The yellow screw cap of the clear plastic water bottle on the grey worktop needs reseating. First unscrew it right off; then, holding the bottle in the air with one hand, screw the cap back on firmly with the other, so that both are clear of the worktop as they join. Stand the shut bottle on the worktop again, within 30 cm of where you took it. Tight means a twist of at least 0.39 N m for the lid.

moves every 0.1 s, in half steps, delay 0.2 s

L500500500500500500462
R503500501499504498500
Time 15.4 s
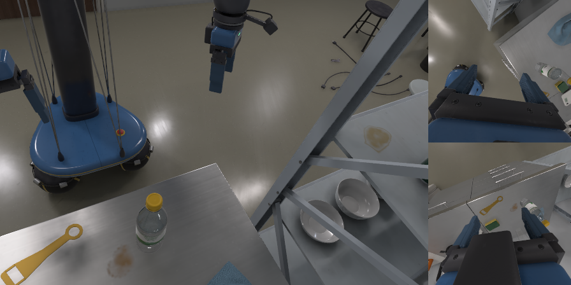C551 R431626346526596488591480535094e388602420 L528624396509598482468486406094e488600471

R509502500500512496500 L499500498497502499500
R517508498501524493500 L500502496494504497500
R525514496502536487500 L500504491492504493500
R534516495502548483500 L500504487488506491500
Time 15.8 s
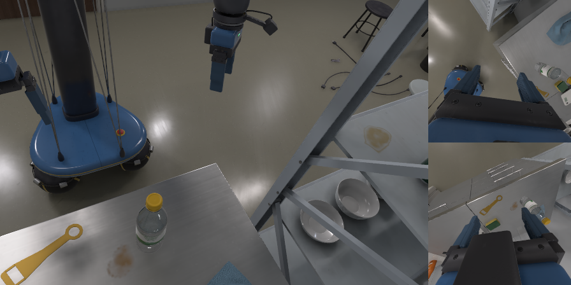C551 R433627345527595485594477526094e388602421 L528625395510597480467484407067e488601472

R539518493505556479500 L500504487485508490500
R541520492506560477500 L500502487484508491500
R542520493506560474500 L498500483483508489500
R544520492507560471500 L496500484479508486500
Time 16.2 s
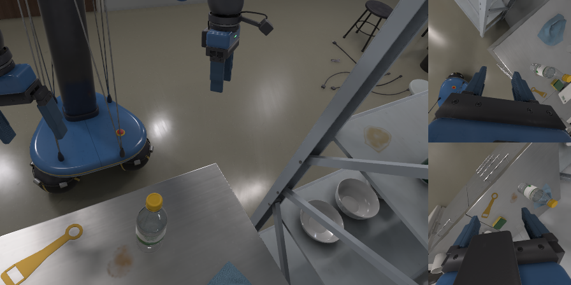C551 R442632343534591476592462486094e389605425 L527626392516594469460477411056e486605475

R544520492508560468500 L496496484479508486500
R543520495510558467500 L493492483479506486500
R542518493511556465500 L493490483478506485500
R544520492512554464500 L493490488478508485500
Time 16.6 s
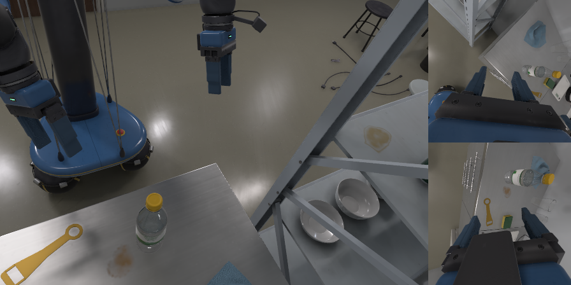C551 R451636342540584464565446446094e390608430 L526625388523586454453468418056e482610480

R544520492513554461500 L493486490478508485500
R542518493513552461500 L491482491479508486500
R542518493515550460500 L490482494481506485500
R542518493516550457500 L490482494482506487500
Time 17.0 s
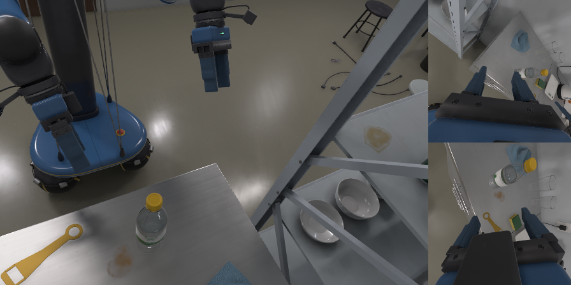C551 R462641339547574452514441421094e392610433 L524621385529572437443460428056e478615486

R542520493517548455500 L489482497484506488500
R542520493517544455500 L490484499487506489500
R543518495518544454500 L490486499490506490500
R542516493519542451500 L492488498494506492500
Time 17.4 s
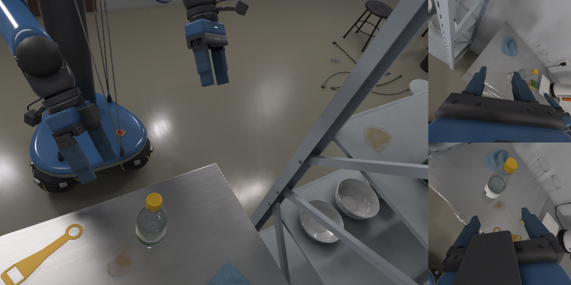C551 R471645338552565444471452417094e394610436 L522618385532563429437458435056e475618491

R542518493519540451500 L495494498497504495500
R537518494518536454500 L496498497498504496500
R532514496517530459500 L497498499
R524510498514522467500
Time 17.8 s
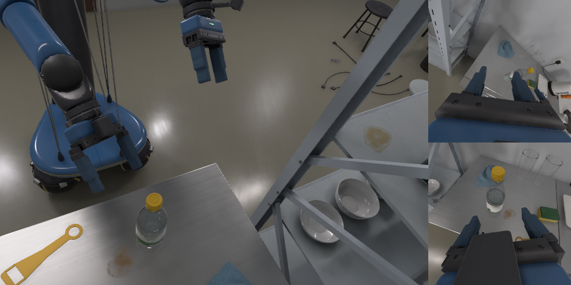C551 R480650336555553436434481427094e398608436 L521617384532559426433459439056e474619493

R517506498508514477500 L498500501502500499500
R509502500505506488500
R503500501502502495500
L500498500
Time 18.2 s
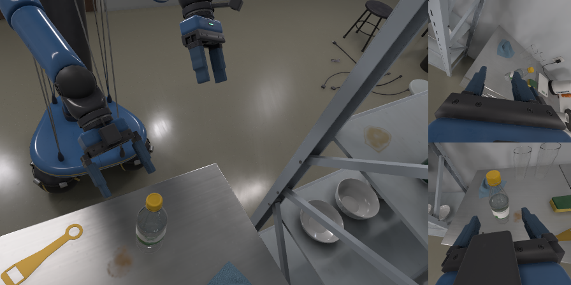C551 R484651335557548433424500435094e400607435 L521617384532559426432460439056e474619493

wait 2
R500498500
hold
Re498508501 Le501506497
hold
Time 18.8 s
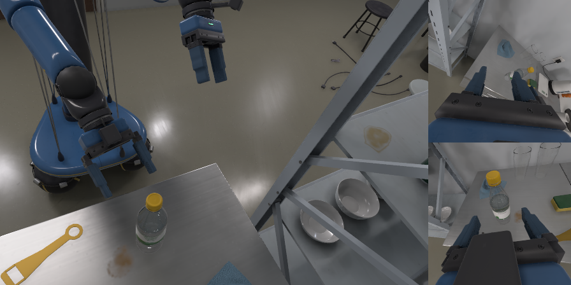C551 R484651335557547433424500435094e400607435 L521617384532559426432460439056e474619493

Re497518504 Le502512495
Re497524504 L500496500e502516492
Re497526504 Le504518491
R500496500e499526503 Le504518491
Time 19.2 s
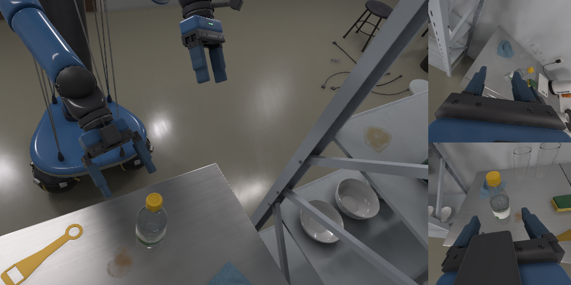C551 R484651335557547433424500435094e400611435 L521617384532559426432460439056e474621492

Re499528503 Le504520491
R500498500e498530501 Le505522488
Re498532501 Le507524487
Re498536501 Le508526485
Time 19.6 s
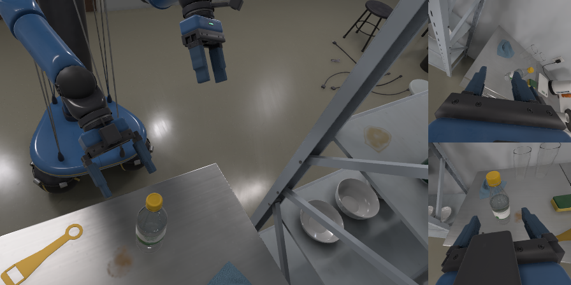C551 R484651335557547433424500435094e399617436 L521616384532559426432460439056e476625489

Re500538500 Le507526483
Re500538500 Le508526482
Re502538499 Le508526482
Re502538499 Le508526482
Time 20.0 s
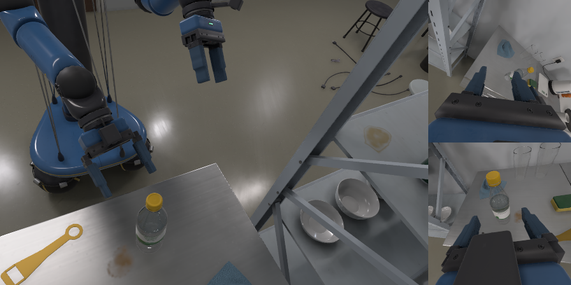C551 R484651335557547433424500435094e399625436 L521616384532559426432460439056e477631485

Re503536496 Le509526479
Re503536496 Le509524479
Re504536495 Le509524479
Re504536495 Le509524479
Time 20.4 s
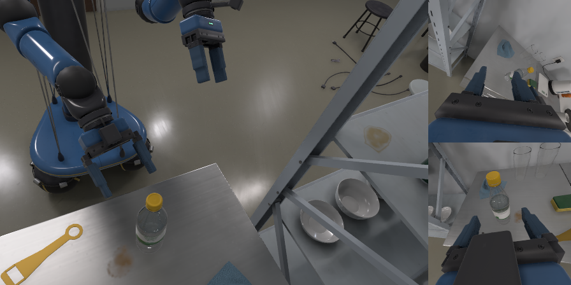C551 R484651335557547433424500435094e399633436 L521616384532559426432460439056e479637481

Re506534494 Le509524479
Re506532494 Le509522479
Re505532493 Le509520479
Re505532493 Le509520479
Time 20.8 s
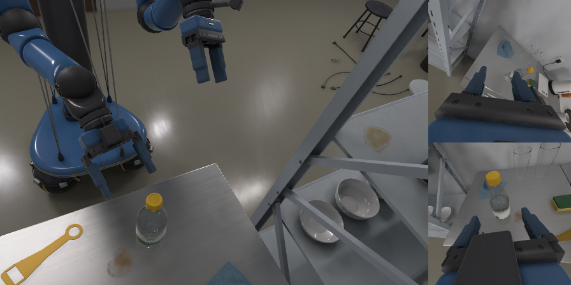C551 R484651335557547433424500436094e400641434 L521616384532559426432460439056e481642476

Re507532492 Le509520479
Re507532492 Le509520479
Re507530492 Le509518479
Re507528492 Le509516479
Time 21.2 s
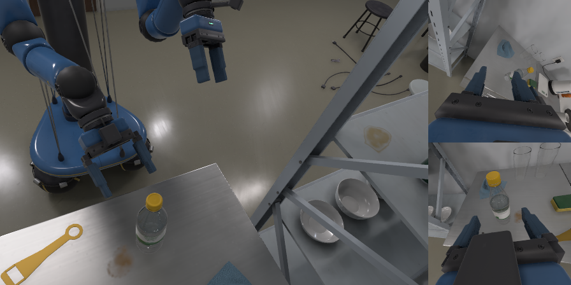C551 R484651335557547433424500435094e402648433 L521616384532559426432460439056e483646471

Re507528492 Le510516481
Re509528491 Le510516481
Re509528491 Le509516479
R500500500e509528491 Le509516479
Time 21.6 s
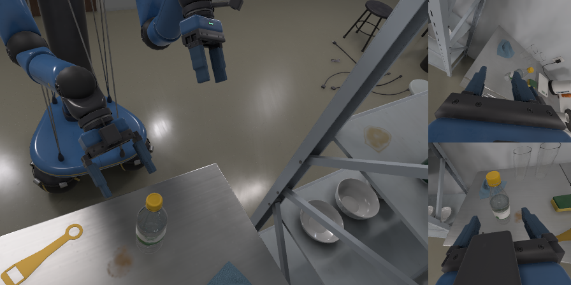C551 R484651335557547433424500435094e403655431 L521616384532559426432460439056e485649466

Re509528491 Le509514479
Re509522491 Le507512483
Re507518492 L498500501e507510487
Re506514494 Le504508491
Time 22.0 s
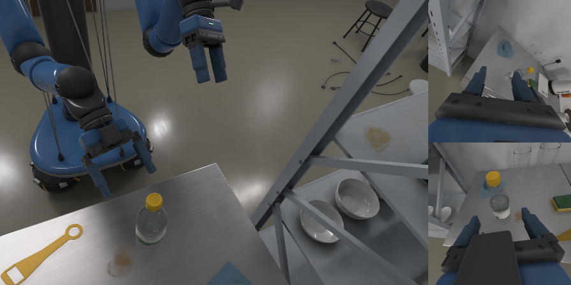C551 R484651335557547433424500436094e405661429 L521616384532559426432460439056e487652462

Re506512494 Le504508491
R500500500e504512495 L500500500e503506494
Re503510496 Le503506494
hold
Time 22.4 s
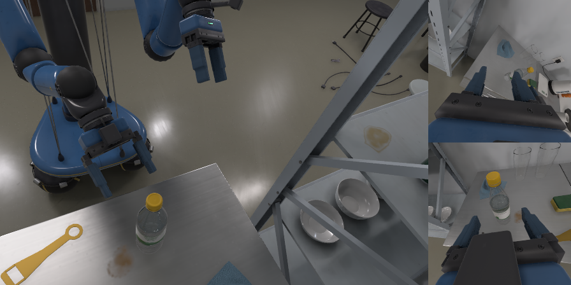C551 R484651335557547433424500436094e406664428 L521616384532559426432460439056e488654460

Re502506499 Le502504499
hold
hold
hold
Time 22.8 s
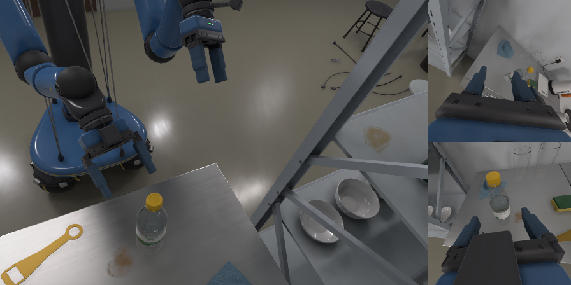C551 R484651335557547433424500436094e406665427 L521617384532559426432460439056e488654459

hold
R508508494
R516518483
R527530470
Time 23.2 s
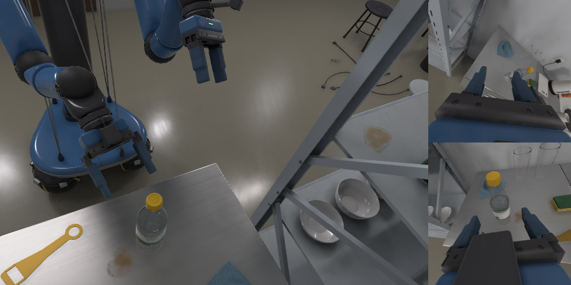C551 R485652335557547433424500436094e407664427 L521616384532559426432460439056e488654459

R538542457
R545548449
R547548448
R538540457
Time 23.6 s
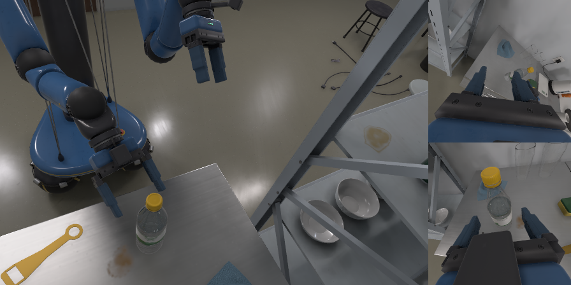C551 R493660325557547433424500435094e410658423 L521616384532559426432460438056e488654459

R529528469500500500460
R518520479500500500460
R513514486500500500460
R507506492
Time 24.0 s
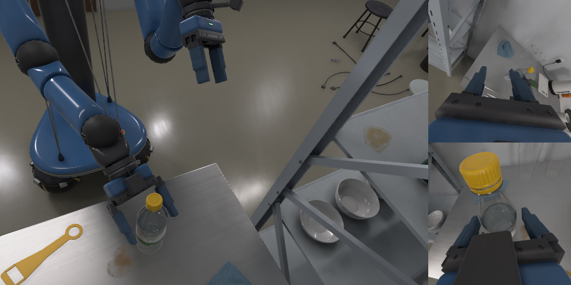C551 R499668317557548433424500435094e415647418 L521617384532559426432460439056e488654459

hold
R498500501500500500460
R498500501500500500460
R499500503500500500490
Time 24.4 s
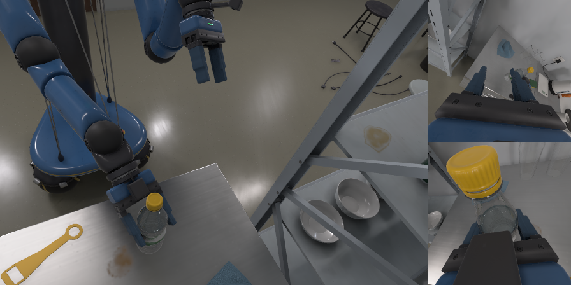C551 R500669316557547433424500435067e415645417 L521617384532559426432460439056e488654459

R499500503500500500490
R501500502500500500490
hold
hold
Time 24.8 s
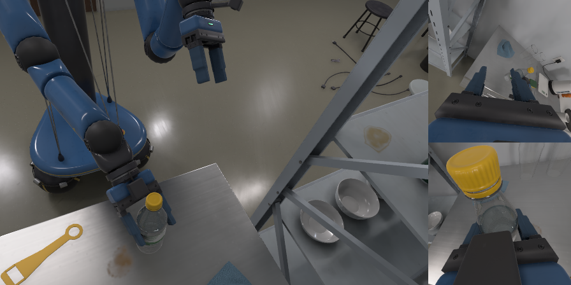C551 R500669316557547433424500436067e415645417 L521617384532559426432460439056e488654459

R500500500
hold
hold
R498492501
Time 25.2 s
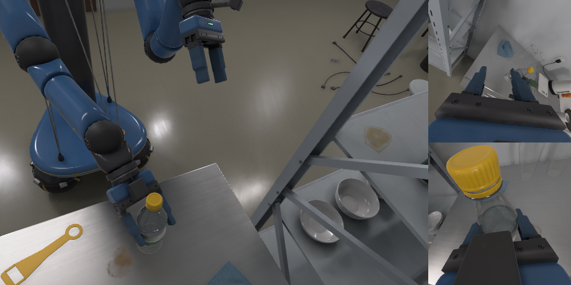C551 R500669316557547433424500436067e415645417 L521617384532559426432460439056e488654459

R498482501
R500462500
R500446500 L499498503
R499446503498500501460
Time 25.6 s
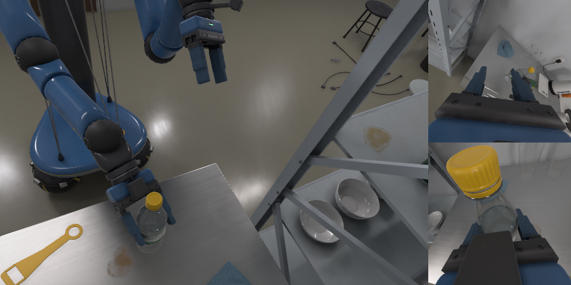C551 R500665316557548433424501436068e415645417 L521617384532559426432460438056e488654459

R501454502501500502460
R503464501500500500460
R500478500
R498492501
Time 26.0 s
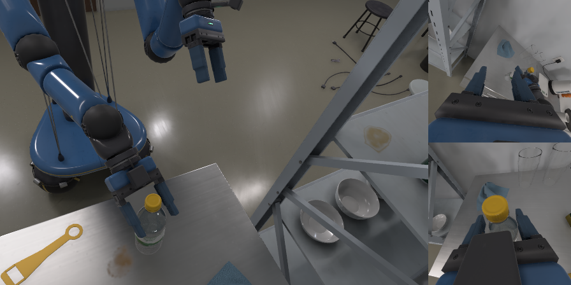C551 R500655316557547433423500436069e416642416 L521617384532559426432460439056e489654459

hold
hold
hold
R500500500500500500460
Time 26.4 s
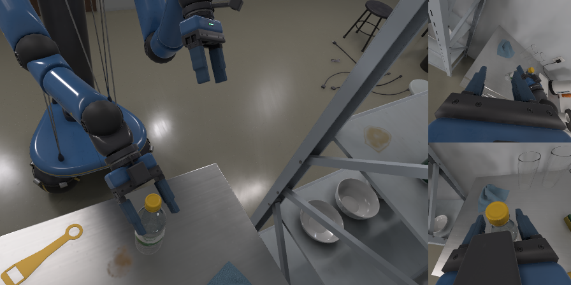C551 R500654316557547433423500436064e416642416 L521617384532559426432460439056e489654459

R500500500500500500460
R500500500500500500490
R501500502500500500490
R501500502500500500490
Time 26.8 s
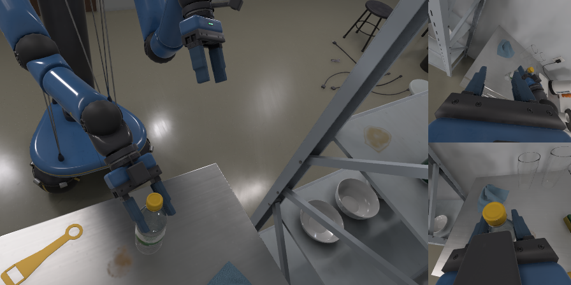C551 R500654316557547432423500436052e416642416 L521617384532559426432460439056e489654459

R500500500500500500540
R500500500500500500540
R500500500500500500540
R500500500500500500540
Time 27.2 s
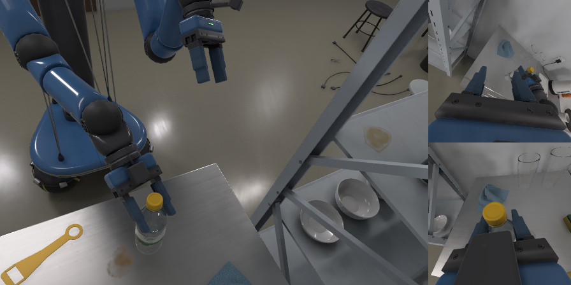C551 R500654316557547432423500436051e416642416 L521617384532559426432460439056e489654459

R500500500500500500540
R500498500500500500527
hold
hold
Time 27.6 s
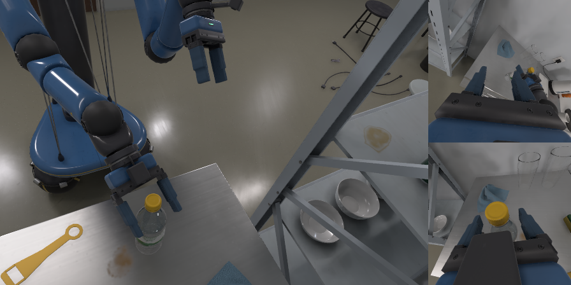C551 R500654316557547432423500436091e416642416 L521617384532559426432460438056e489654459

R498500501
R500508500
R500520500
R500534500
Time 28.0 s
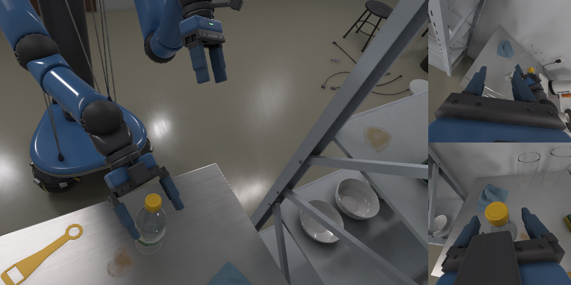C551 R500654316557547432423500436094e416642416 L521617384532559426432460439056e489654459

R500546500
R500544500
R500540500
R500530500
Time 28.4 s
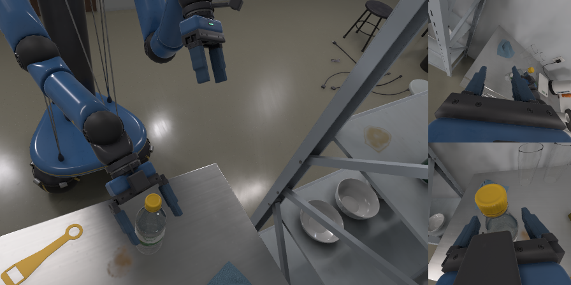C551 R500663316557547432423500436094e416644417 L521617384532559426432460439056e489654459

R500522500
R501512502
hold
hold
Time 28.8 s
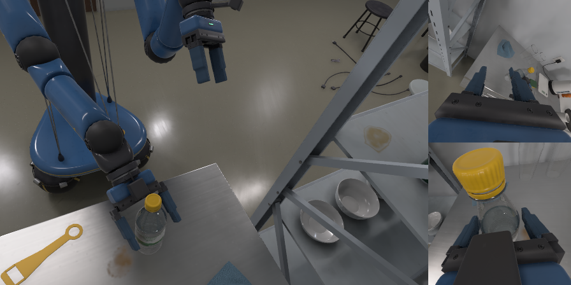C551 R500669316557547432423500436094e416644417 L521617384532559426432460439056e489654459

R498498501500500500460
R500498500500500500460
R500498500500500500460
R500498500
R498500501500500500460
R498500501500500500460
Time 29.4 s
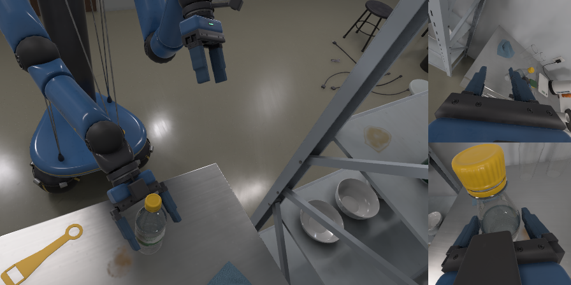C551 R501669316557547432423500436081e416644417 L521617384532559426432460439056e489654459

R500500500500500500490
R500500500500500500490
R500498500500500500490
R500492500
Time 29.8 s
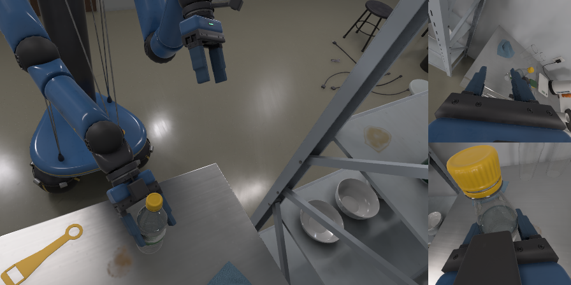C551 R500669316557547432423500436067e415644417 L521617384532559426432460439056e489654459

R500480500
R500462500
R499448503
R499444503
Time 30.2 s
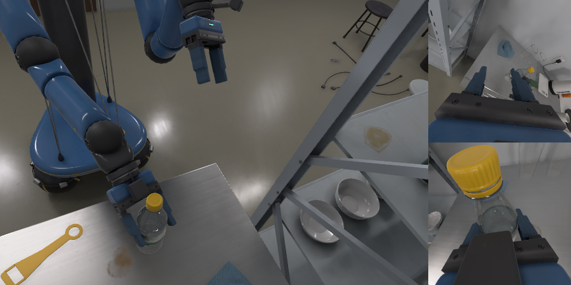C551 R501667316557547433423500436067e416644416 L521617384532559426432460438056e489654459

R499446503
R501458502
R500474500
R498486501
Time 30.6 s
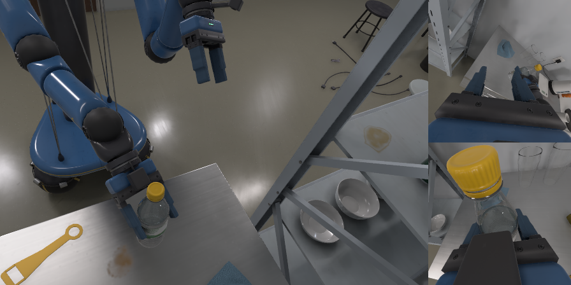C551 R500656316557547432423500436067e416642416 L521617384532559426432460439056e489654459

R498492501
hold
hold
hold
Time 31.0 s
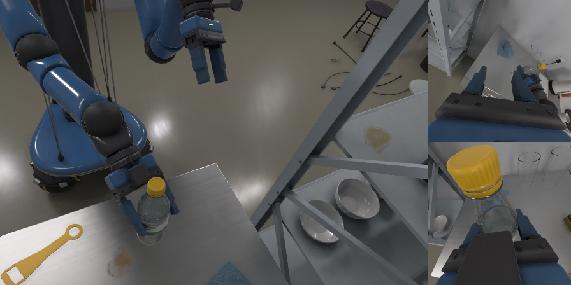C551 R501654316557547432423500436067e416641416 L521617384532559426432460438056e489654459

hold
R499496503
R497494504
hold
